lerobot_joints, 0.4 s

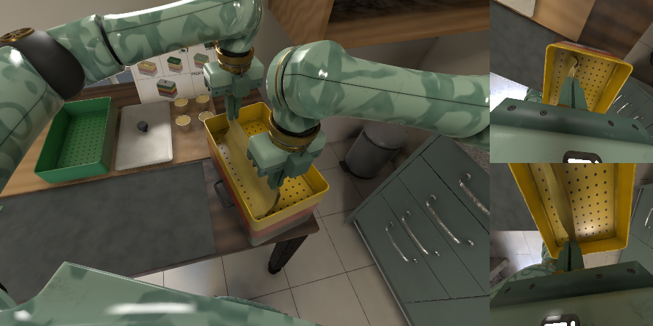R joints 90 15 -84 112 125 -114 98, 359 3 993, -6 6 -100, 59 -80 -8, 2. L joints 91 25 -81 86 129 -126 142, 517 125 997, -5 7 -100, 60 -80 -8, 2. Torso joints 327. Base. Head 12 55. Camera 141 15 1352, 56 12 -82, 21 -98 0
{"right_j1.pos": 90.1, "right_j2.pos": 15.3, "right_j3.pos": -83.9, "right_j4.pos": 112.4, "right_j5.pos": 125.4, "right_j6.pos": -113.9, "right_j7.pos": 97.5, "right_grip.pos": 2, "left_j1.pos": 90.9, "left_j2.pos": 24.8, "left_j3.pos": -80.8, "left_j4.pos": 85.9, "left_j5.pos": 128.6, "left_j6.pos": -125.7, "left_j7.pos": 141.6, "left_grip.pos": 2, "t1.pos": 326.9, "forward.pos": 0.0, "left.pos": 0.0, "turn_left.pos": 0.0, "pan.pos": 12.1, "tilt.pos": 54.9}

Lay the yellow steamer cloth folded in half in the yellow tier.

{"right_j1.pos": 88.3, "right_j2.pos": 16.2, "right_j3.pos": -82.7, "right_j4.pos": 112.5, "right_j5.pos": 124.8, "right_j6.pos": -114.9, "right_j7.pos": 97.0, "right_grip.pos": 0, "left_j1.pos": 90.6, "left_j2.pos": 23.8, "left_j3.pos": -80.9, "left_j4.pos": 84.6, "left_j5.pos": 127.9, "left_j6.pos": -125.6, "left_j7.pos": 141.2, "left_grip.pos": 0, "t1.pos": 327.6, "forward.pos": 0.1, "left.pos": -0.2, "turn_left.pos": 0.0, "pan.pos": 12.3, "tilt.pos": 54.9}
